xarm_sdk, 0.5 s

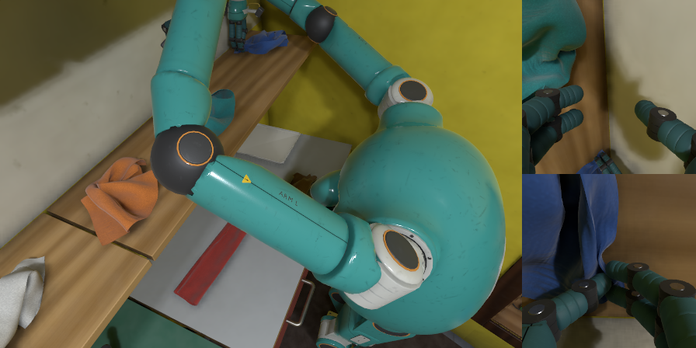R 566 -409 1218, 6 5 -100, -9 100 4, 0, tips 0 -7 145, 12 5 147, -12 4 146. L 512 -41 1356, 60 -28 -75, 75 -11 65, 44, tips 0 31 146, 12 -30 147, -12 -30 147. Base. Camera 68 506 1659, 32 -62 -71, -92 -39 -7
right.set_servo_cartesian([566.1, -409.0, 1217.7, 177.6, 3.7, -175.1])
right.set_gripper_position(0)
right.move_thumb(0.0, -6.7, 145.2)
right.move_index(11.5, 5.3, 146.7)
right.move_middle(-11.5, 3.9, 146.2)
left.set_servo_cartesian([511.6, -40.5, 1356.1, 139.1, 8.6, 74.4])
left.set_gripper_position(296)
left.move_thumb(0.0, 31.1, 145.7)
left.move_index(11.5, -29.8, 146.9)
left.move_middle(-11.5, -30.0, 146.7)
base.move(0.0, 0.0, 0.0)

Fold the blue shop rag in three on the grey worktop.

right.set_servo_cartesian([563.2, -406.7, 1232.7, 179.2, 5.7, -175.2])
right.move_thumb(0.0, 7.8, 137.5)
right.move_index(11.5, -5.9, 141.4)
right.move_middle(-11.5, -7.4, 140.7)
left.set_servo_cartesian([511.8, -40.7, 1356.1, 139.1, 8.6, 74.4])
left.set_gripper_position(299)
left.move_thumb(0.0, 30.8, 145.2)
left.move_index(11.5, -30.1, 147.0)
left.move_middle(-11.5, -30.3, 147.2)
base.move(0.1, 0.1, 0.0)
